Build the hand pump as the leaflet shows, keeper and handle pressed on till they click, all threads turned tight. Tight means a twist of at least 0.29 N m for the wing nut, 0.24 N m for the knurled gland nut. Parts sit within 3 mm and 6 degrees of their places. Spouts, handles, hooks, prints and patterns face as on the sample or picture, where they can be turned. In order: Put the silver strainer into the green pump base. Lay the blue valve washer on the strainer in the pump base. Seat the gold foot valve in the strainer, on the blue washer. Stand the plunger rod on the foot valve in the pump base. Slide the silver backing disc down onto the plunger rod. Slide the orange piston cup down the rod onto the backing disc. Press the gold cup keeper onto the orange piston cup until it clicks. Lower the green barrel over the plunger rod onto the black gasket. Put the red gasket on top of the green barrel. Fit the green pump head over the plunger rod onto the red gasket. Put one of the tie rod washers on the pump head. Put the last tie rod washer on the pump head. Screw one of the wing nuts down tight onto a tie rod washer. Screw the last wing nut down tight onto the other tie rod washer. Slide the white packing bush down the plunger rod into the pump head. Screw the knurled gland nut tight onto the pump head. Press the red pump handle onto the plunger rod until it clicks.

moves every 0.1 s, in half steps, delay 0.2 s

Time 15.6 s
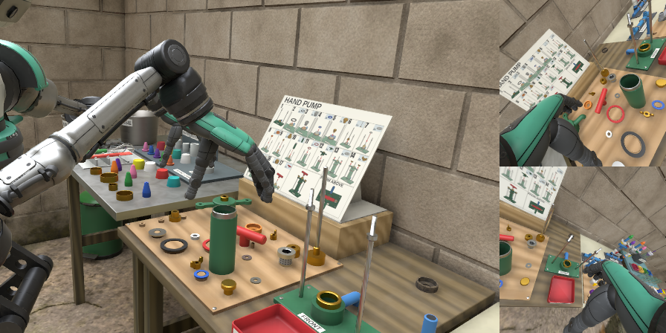C516 R495555413501600500598500520096t515488623i521606624m504606625r487607622l472604602e431543341 L465570505499600500402499479096t515512623i521394624m504394625r488393622l472396602e390554561

hold
R498492499e498486496 L498492499e500506493
R498476499e494464494 L498476499e499510481
R498462499e490448494 L498462499e498506471
R497462501e490448497 L499464502e495502469
R500476500e492460498 L499478502e494510471
R502496501e495482497 Le499520474
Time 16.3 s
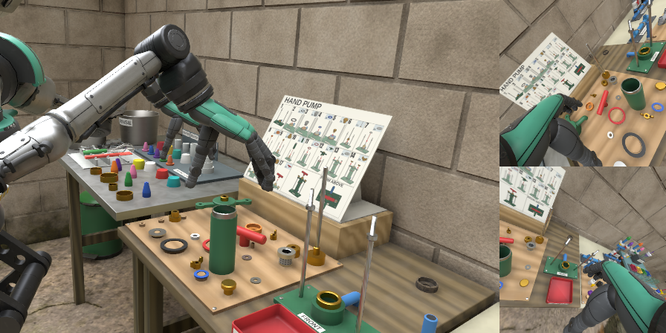C516 R495549413501600500598499520096t515488623i521606624m504606625r487607622l472604602e430536340 L465564505500600500402500479096t515512623i521394624m504394625r488393622l472396602e391555557

hold
L503502499
hold
hold
B500500501
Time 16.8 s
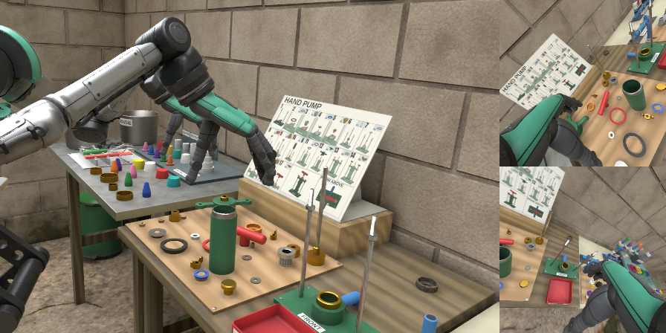C516 R495548413500600500598500520096t515488623i521606624m504606625r487607622l472604602e429531340 L465563505499600500402499479096t515512623i521394624m504394625r488393622l472396602e390558552

B501500510
B503501525
B505501540
B506502553
B507502562
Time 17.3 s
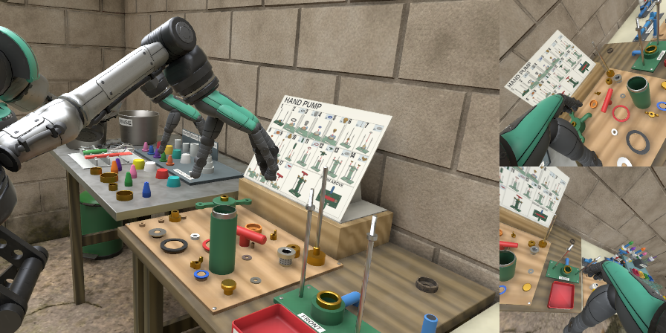C516 R497547420501600500597499525096t515488623i521606624m504606625r487607622l472604602e433531343 L463563510499600500403499474096t515512623i521394624m504394625r488393622l472396602e387558554

B508502568
B509502569
B508502565
B507502557
B505501546
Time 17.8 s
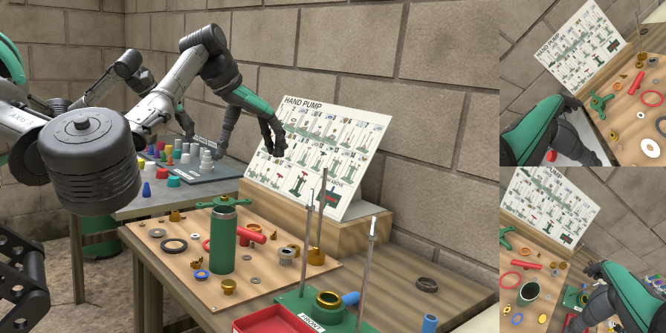C516 R502547457500600500588500548096t515488623i521606624m504606625r487607622l472604602e458531365 L448563536499600500412499452096t515512623i521394624m504394625r488393622l472396602e364558560

B504501532
B502501516
hold
hold
hold
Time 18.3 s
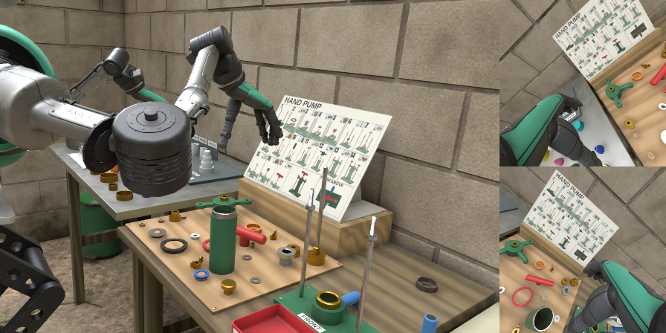C516 R501547476500600500581500559096t515488623i521606624m504606625r487607622l472604602e471531383 L437563548500600500419499441096t515512623i521394624m504394625r488393622l472396602e349558561

hold
hold
hold
R495500504502500501500
R489502512506500506500
R481504521512498511500e500498500
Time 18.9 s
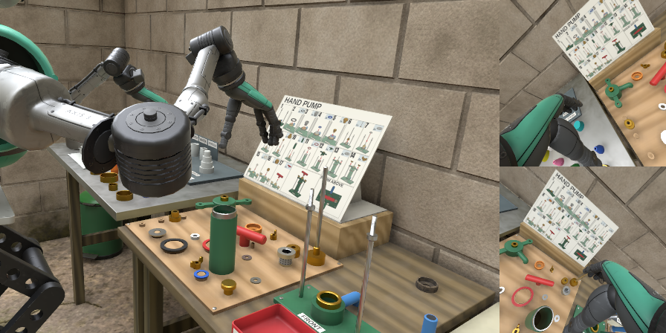C516 R501547476500600500581500558096t515488623i521606624m504606625r487607622l472604602e471531383 L437563548499600500419499441096t515512623i521394624m504394625r488393622l472396602e349558561

R470504531518498517500e500494500
R460504541521500524500e502496501
R448504550526500531500e502498504
R439498557530502540500e502498504
R430492561533504547500e502496504
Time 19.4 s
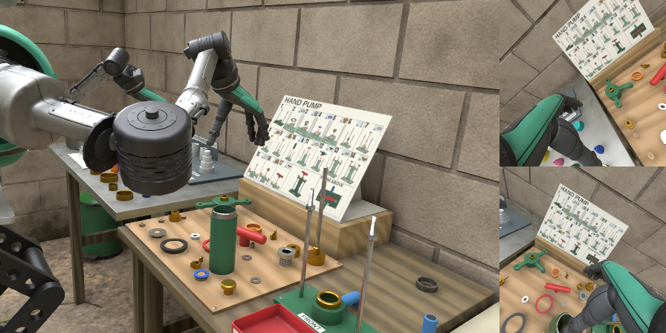C516 R493549485485598515580504559096t515488623i521606624m504606625r487607622l472604602e471531383 L437563548499600500419499441096t515512623i521394624m504394625r488393622l472396602e349558561

R420484562536508558500e502492501
R415476562537510568500e502494501
R418462561536514577500e502496504
R422450559533520586500e502496504
R431438555531524599500e502494508
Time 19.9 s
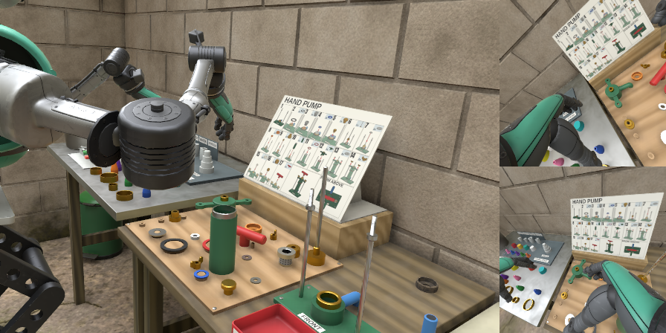C516 R471544503442568545576526559096t515488623i521606624m504606625r487607622l472604602e472530384 L437563548499600500419499441096t515512623i521394624m504394625r488393622l472396602e349558561

R449432552527528608500e502492504
R474428545522532617500e502492504
R500430539516534625500e502494504
R529440538513538630500e503492506
R557458533507542636500e503490506
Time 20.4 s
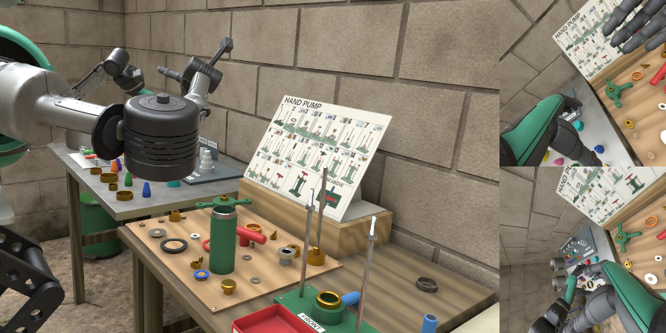C516 R456523518431484571540573556096t515488623i521606624m504606625r487607622l472604602e473528386 L437563548499600500419499441096t515512623i521394624m504394625r488393622l472396602e349558561

R578476525504544641500e503490506
R589490517504546644500
R587500509507544643500
R575502502509540639500
R559506497512538634500e505474515
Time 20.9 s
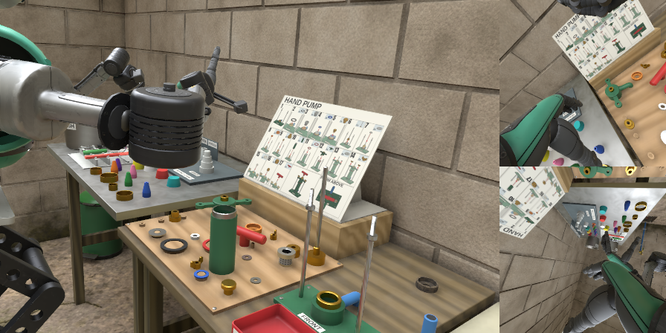C516 R478513526524443578459567562096t515488623i521606624m504606625r487607622l472604602e474525388 L437563548499600500419499441096t515512623i521394624m504394625r488393622l472396602e349558561

R541510494515536626500e505468519
R525516489516536620500e504468516
R512528484515538617500e504472514
R500534479515540613500e502470517
R491538476515544606500e501466514
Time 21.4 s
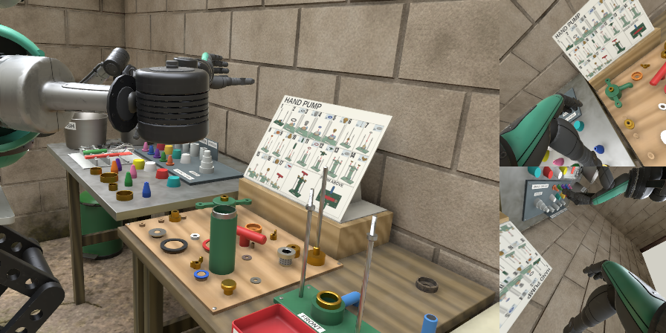C516 R493519523584509553448490585096t515488623i521606624m504606625r487607622l472604602e475518393 L437563548499600500419499441096t515512623i521394624m504394625r488393622l472396602e349558561

R481540473513546598500e500466516
R475542467509548588500e499470513
R471538462507550580500e498474515
R468534460505552570500e498472511
R466532459503552562500e498474511
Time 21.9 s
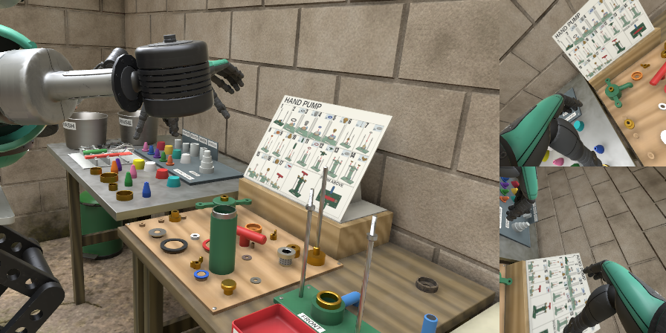C516 R489533514560576526515457589096t515488623i521606624m504606625r487607622l472604602e475510396 L437563548499600500419499441096t515512623i521394624m504394625r488393622l472396602e349558561

R464526458501552554500e497474512 Le498496499
R465522457496548546500e496474511
R469520459496544539500e496478507
R474514462496542530500e496480507
R476510465495538525500e497484510
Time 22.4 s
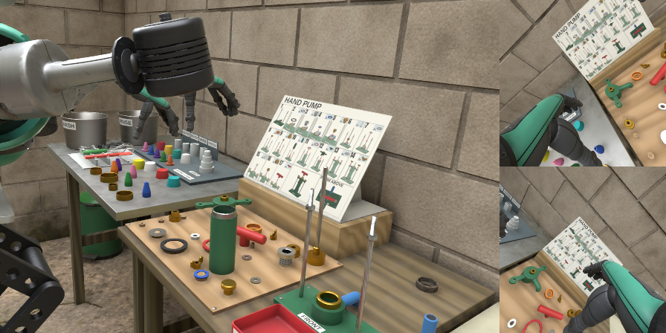C516 R478541502521597509571479567096t515488623i521606624m504606625r487607622l472604602e475503399 L437563548499600500419499441096t515512623i521394624m504394625r488393622l472396602e349557560

R479506469493532519500e497482505
R481504473494526515500e498486503
R485502478496522511500e498490503
R491502483498516508500
R494502490498508503500
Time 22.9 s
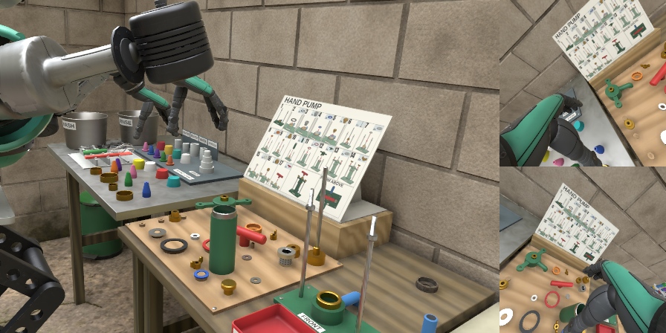C516 R471544493503600501591497541096t515488623i521606624m504606625r487607622l472604602e474499400 L437563548500600500419499441096t515512623i521394624m504394625r488393622l472396602e349558561

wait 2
R500498500
Rm500497500
Ri498500500m500480498r500487501l500497502
R500500500500502500500i496500500m500453483r500460494l502476507
Ri495500500m502445459r502440468l506444494
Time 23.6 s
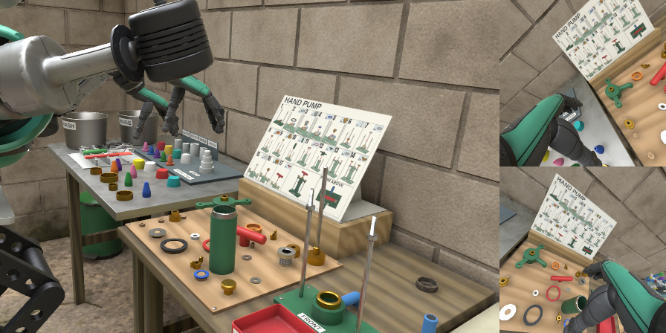C516 R470544491500600500593500536096t515488623i521606624m504606625r487607622l472604602e474498400 L437563548499600500419499441096t515512623i521394624m504394625r488393622l472396602e349558561

Rm503463455r503451451l507440465
Ri498500500m502486469r503478455l504464454
Rl501493468
Rm500499496l500501487
Rt500501500i500499500r500500497l501501495
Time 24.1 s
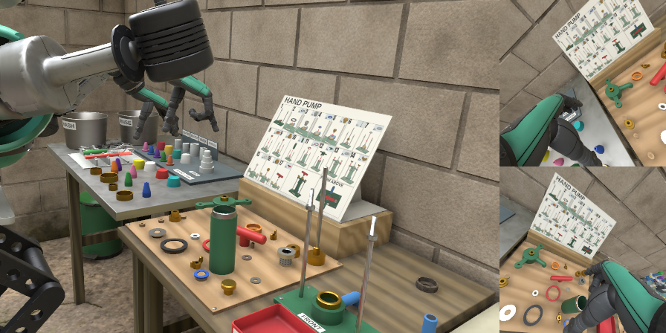C516 R470544491500600500593500536071t515488623i516604624m506544578r490540575l479537574e474498400 L437563548499600500419499441096t515512623i521394624m504394625r488393622l472396602e349558561

R496512500t500506502i500493502 L486500508
R488528500t500511501i500488501 L467500518
R486550501500502500500t500513501i500492501 L442500531
R483570502500504500500t500506500i500496500 L424498544
R483586502498504499500t500503500i500497500e509522521 L412500553
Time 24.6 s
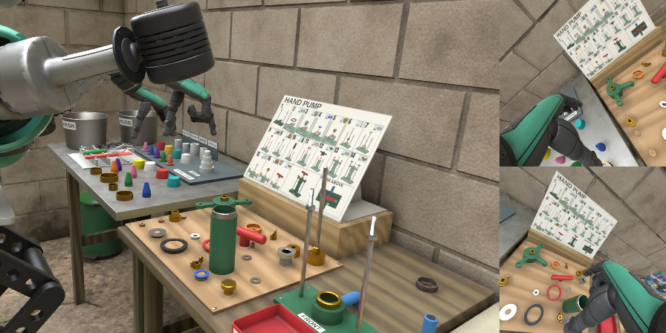C516 R469547491500600500593500536061t515494625i515598626m506543574r490540566l479539560e474499401 L434563550499600500419499441096t515512623i521394624m504394625r488393622l472396602e345558561

R484592500499506497500t500506501i500492501l500500499 L405502556e367452499
R486586501501506498500t499500500i499500500 L413500551e366430492
R487574499500504500500t500505500i500494500 L425496542e399452478
R489572498500504500500t501519499i501481499m500500497r500500497l500500498 L433498535e437516461
R490578501500506500500t500498499i500502499m500501500r499500500l500500501 L433502540e456554449
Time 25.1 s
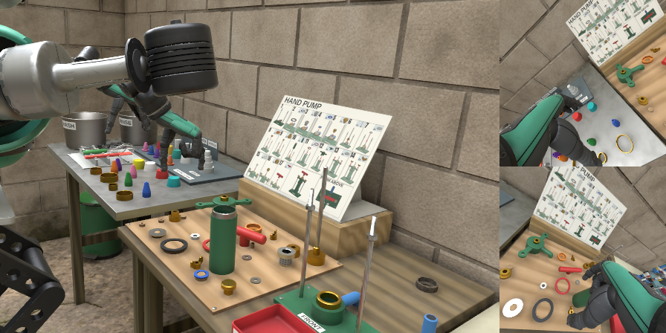C516 R465569492501600500595499531047t515504625i515589626m506543574r490540566l479539559e476505407 L411563563500600500419500441096t515512623i521394624m504394625r487393622l472396602e313547562

R488588505501506498500t500496499i500506499m500500501r500500501l500500501 L427502546e458550445
R488596505501506498500t499489500i499512500 L435502541e467538453
R489596503i500504500 L452500527
R492588502500504500500 L473502514
R494576503500502500500 L491502504
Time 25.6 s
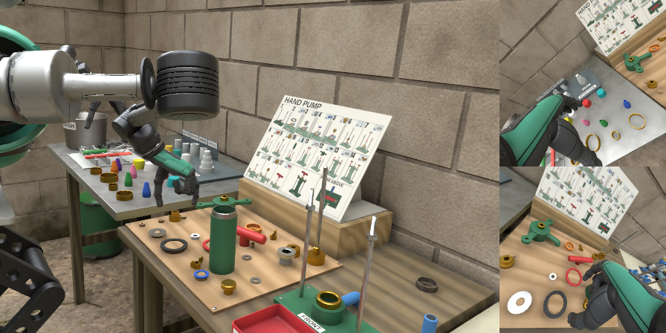C516 R462593492502600500596499527046t515505624i515589625m506543574r490540566l479539560e477516416 L393563573500600499419500442096t515512623i521394624m504394625r488393622l472396602e300556549

R496558502
R498540499
R498520499
R500506500
hold
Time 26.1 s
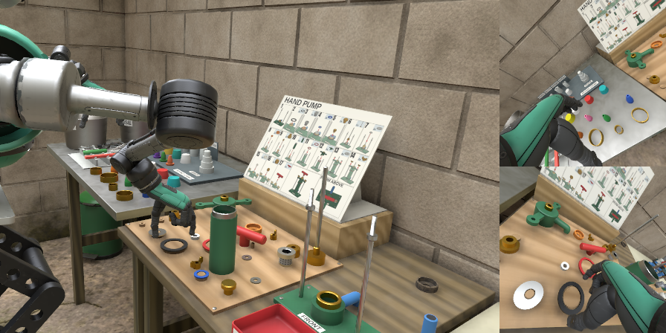C516 R460611493502600499597499525049t515502625i515591625m506543574r490540566l479539560e476527421 L390563575500600500419500441096t515512623i521394624m504394625r488393622l472396602e299558547

hold
R500512500
R502524501e496510511
R502528501e495508516
R500522500e497510510
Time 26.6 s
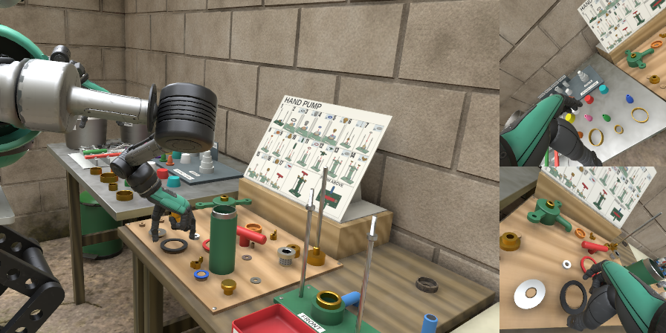C516 R460614493502600500597499526049t515502625i515591625m506543574r490540566l479539560e476528422 L390563575500600500419500441096t515512623i521394624m504394625r488393622l472396602e299558547

R498514499
hold
hold
Ri500497500
Rt501503500i500495500
hold
